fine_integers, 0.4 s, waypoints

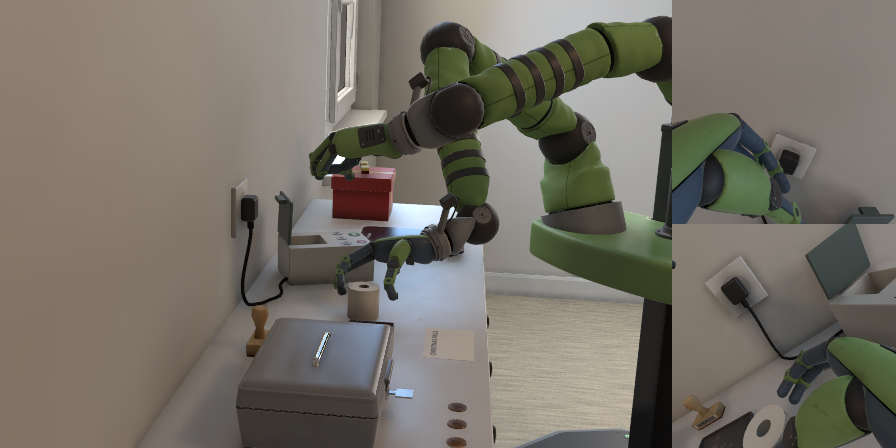R 754 -63 44, 82 37 -43, 41 -91 -2, 80, tips 15 -6 144, 23 89 144, 6 89 143. L 796 -102 235, -19 -74 -64, -95 31 -7, 19, tips 17 -17 147, 15 -68 144, 6 -34 81. Camera 1732 1106 539, -59 -77 -25, -79 61 3
75354,-6310,4354,-24188,-4975,-15270,7992,1523,-618,14367,2295,8863,14363,600,8884,14321,79550,-10227,23493,13660,-19417,7202,1910,1698,-1681,14660,1492,-6788,14420,616,-3393,8113

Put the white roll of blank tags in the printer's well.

76413,-5839,3541,-24191,-4970,-15278,8007,1519,-651,14351,2291,8886,14364,599,8891,14315,79560,-10204,23507,13656,-19414,7199,1886,1513,-1397,14578,1488,-6825,14421,628,-3392,8252
